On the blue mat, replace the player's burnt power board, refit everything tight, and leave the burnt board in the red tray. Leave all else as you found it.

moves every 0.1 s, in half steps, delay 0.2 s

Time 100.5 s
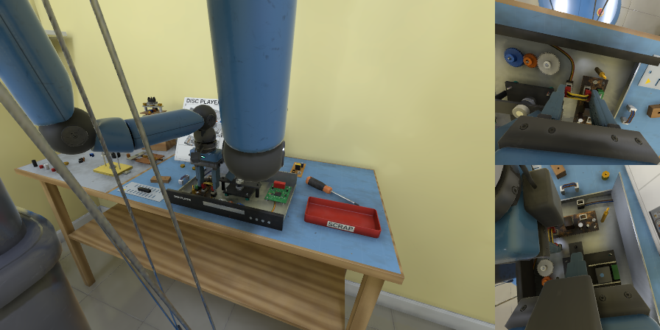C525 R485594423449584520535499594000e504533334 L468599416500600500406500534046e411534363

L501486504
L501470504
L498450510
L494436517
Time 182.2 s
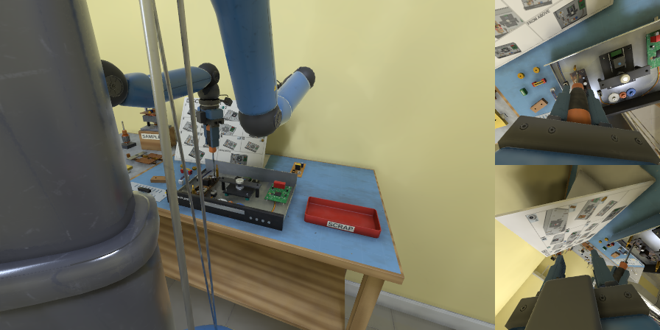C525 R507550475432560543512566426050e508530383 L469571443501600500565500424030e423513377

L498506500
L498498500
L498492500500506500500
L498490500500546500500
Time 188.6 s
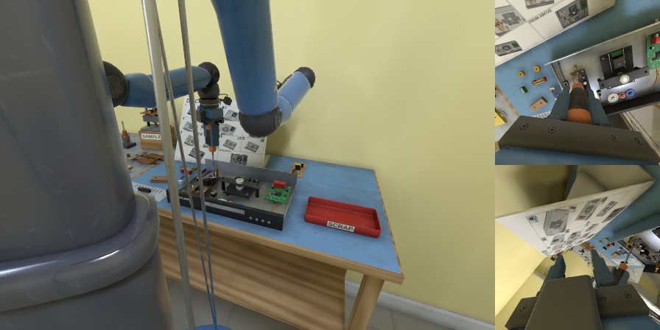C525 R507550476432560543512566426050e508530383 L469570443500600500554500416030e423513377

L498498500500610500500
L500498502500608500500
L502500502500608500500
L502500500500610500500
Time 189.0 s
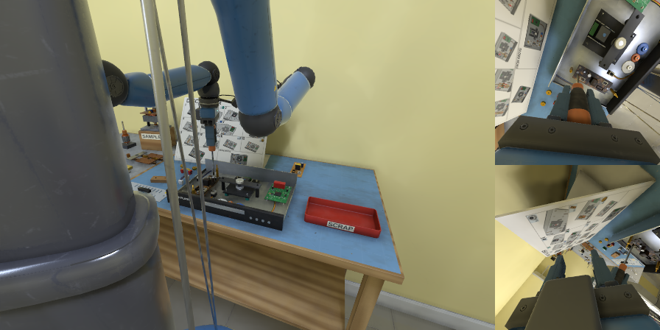C525 R507550476432560543512566426050e508530383 L469570443500600500487500401030e423513377

L500498500500610500500
L500498500500610500500
L500498500500610500500
L500498500500610500500
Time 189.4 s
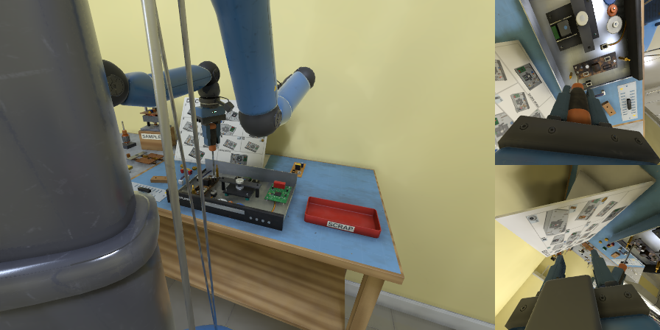C525 R507550476432560543512566426050e508530383 L469570443500600500412500452030e423513377

L500500500500610500500
L502500500500610500500
L502498498500610500500
L500498498500610500500
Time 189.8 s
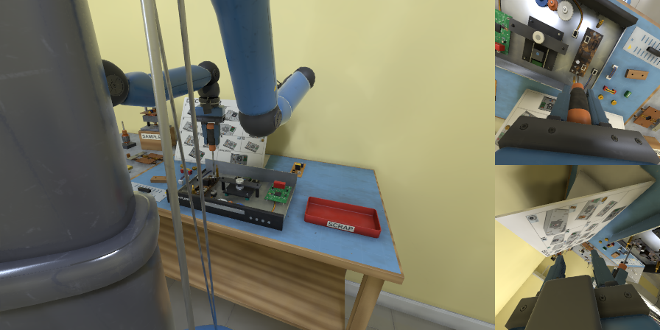C525 R507550476432560543512566426050e508530383 L469570443500600500405500532030e424513378

L500500498500610502500
L500500498500610502500
L500498498500610500500
L500498500500608500500
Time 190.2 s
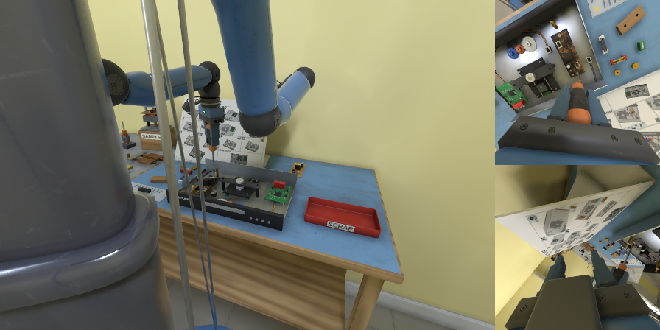C525 R507550476432560543512566426050e508530383 L469570443500600500451500587030e424512378

L500500500500610500500
L500500498500610500500
L498498498500610500500
L498498498500610500500
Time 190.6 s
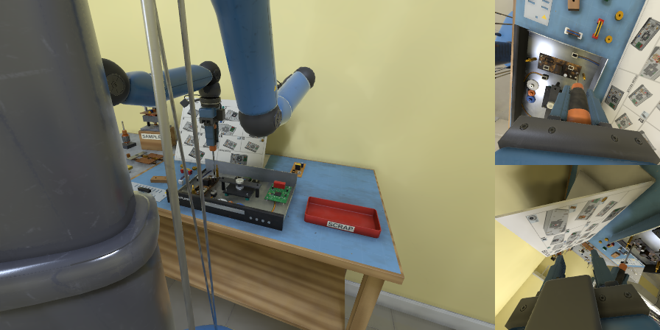C525 R507550476432560543512566426050e508530383 L469570443500600500541500591030e424512378

L498500500500602500500
L500508500500564500500
L500514500500516498500
L500510500500458498500
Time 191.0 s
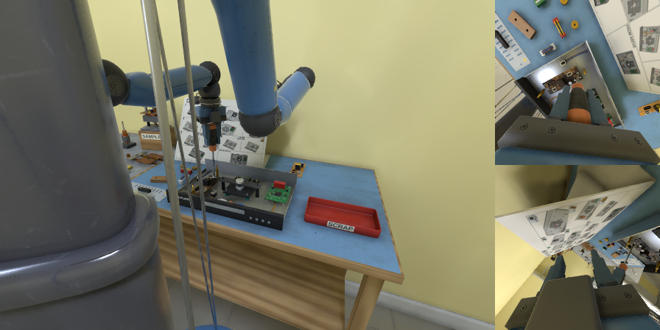C525 R507550476432560543512566426050e508530383 L469570443500600500588500547030e424513377

L500510500500412500500
L500508500500392500500
L500506500500388500500
L500506502500388500500
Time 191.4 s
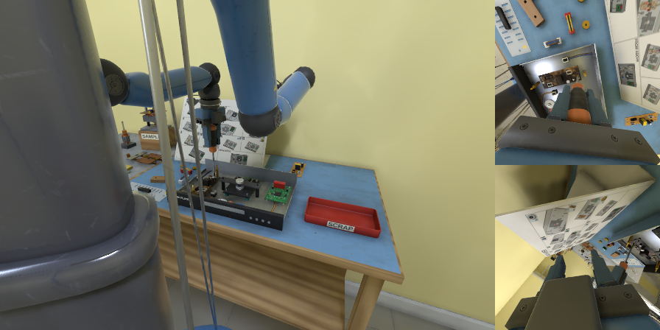C525 R507550475432560543512566426050e508530383 L469571443500600500564500577030e424512378

L500506502500388500500
L500506502502388500500
L500506502502388500500
L498506502502388500500
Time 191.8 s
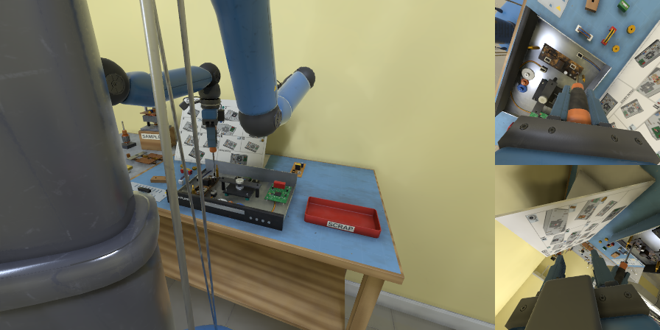C525 R507550475432560543512566426050e508530383 L469571443500600499476501597030e424512378

L498506502502388500500
L498506502502388500500
L498506502502386500500
L498506502502386500500
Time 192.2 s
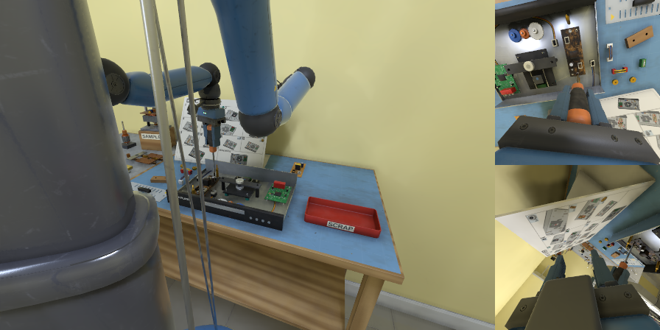C525 R507550476432560543512566426050e508530383 L469571443500600499412500548030e424512378

L498506502502388500500
L496506501502388500500
L496506501500388500500
L496506499500388502500
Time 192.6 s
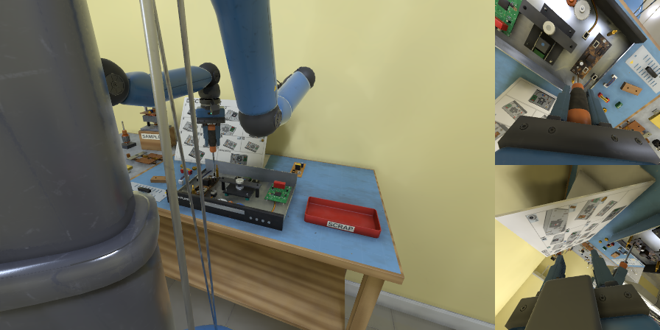C525 R507550476432560543512566426050e508530383 L469571443501600500406500466030e424512378

L498506500502388502500
L498506498502388502500
L496506499500388502500
L496506499500388500500
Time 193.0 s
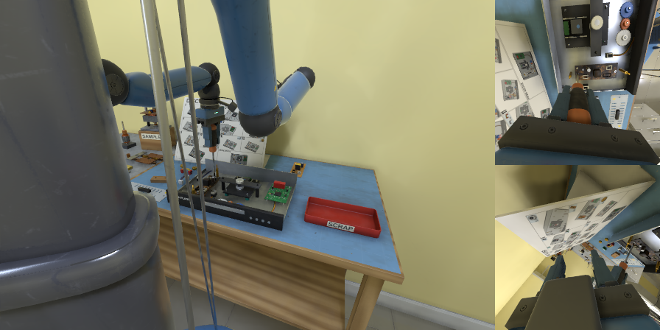C525 R507550476432560543512566426050e508530383 L469571443500600500461500408030e424513378

L498506498500388502500
L498506498500388502500
L498506498500396502500
L498506498500434502500
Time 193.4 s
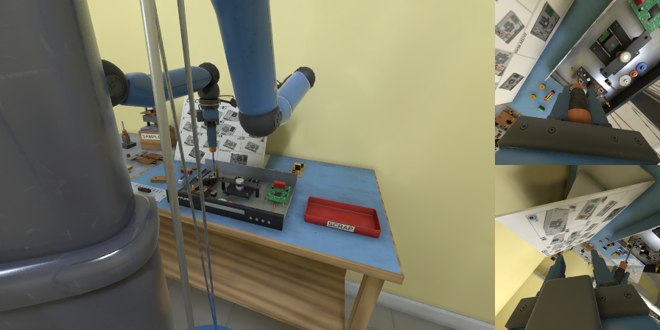C525 R507550476432560543512566426050e508530383 L469571443500600500533500405030e423513377

hold
L498506500500494500500
L498506500500498500500
hold
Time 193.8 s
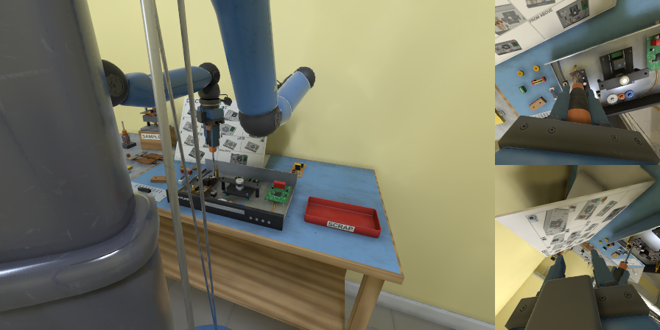C525 R507550476432560543512566426050e508530383 L469571443500600500566500425030e423513377

L498498500
L498492500500506502500
L500490500500546502500
L500494500500588502500
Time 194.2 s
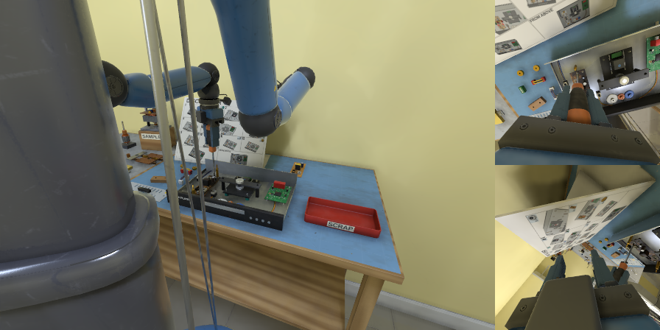C525 R507550476432560543512566426050e508530383 L469571443501600500566500425030e423513377

L498498498500606500500
L498498500500608500500
L500498500500608500500
L502498502500610500500
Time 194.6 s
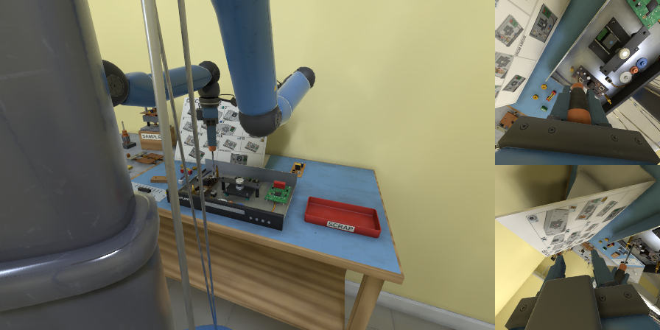C525 R507550476432560543512566426050e508530383 L469570443500600500497500400030e423513377

L500500502500610500500
L500500500500610500500
L500500500498610500500
L500498500500610500500
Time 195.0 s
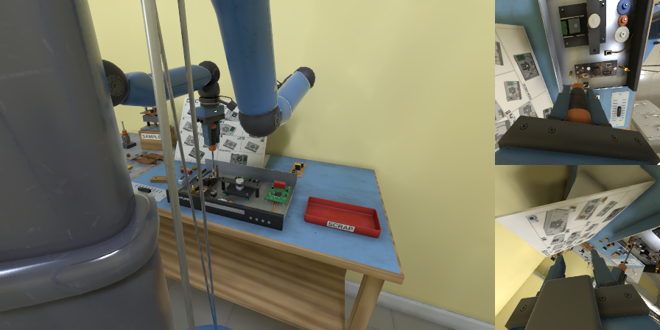C525 R507550476432560543512566426050e508530383 L469570443500600500424500435030e423513377

L500498500500610500500
L502500498500610500500
L502498498500610500500
L500498500500610500500
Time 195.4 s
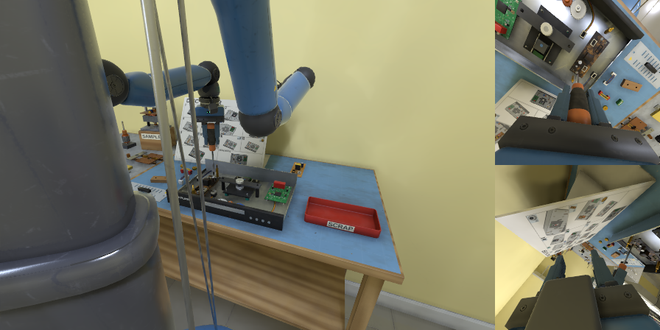C525 R507550476432560543512566426050e508530383 L469570443500600500400500502030e423513377

L500500500500610500500
L500500498500610500500
L500498498500610500500
L500498498500610500500
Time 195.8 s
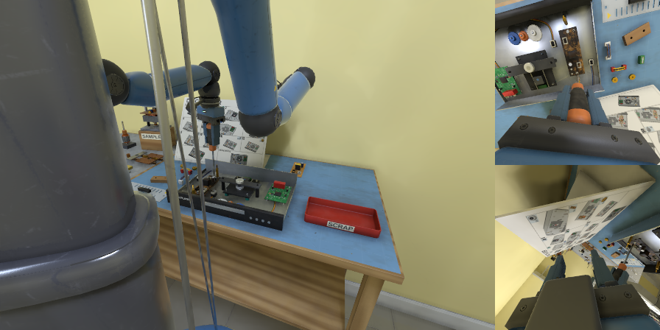C525 R507550476432560543512566426050e508530383 L469570443500600500442500582030e424512378

L500498500500608500500
L500500498500610500500
L500500498500610500500
L500498498500610500500
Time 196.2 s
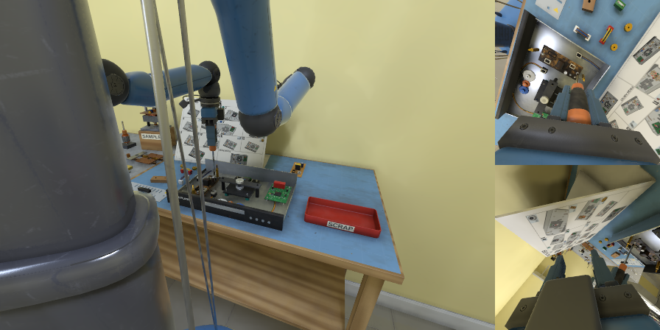C525 R507550476432560543512566426050e508530383 L469570443500600500511500599030e424512378

L500498500500610500500
L498500500500602500500
L498508498500564500500
L500514498500514498500
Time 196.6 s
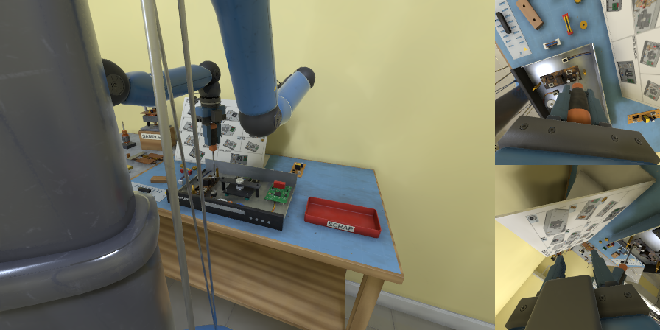C525 R507550476432560543512566426050e508530383 L469570443500600500585501552030e424512378

L500510500502458500500
L500508500500412500500
L500508502500392500500
L500506502500390500500
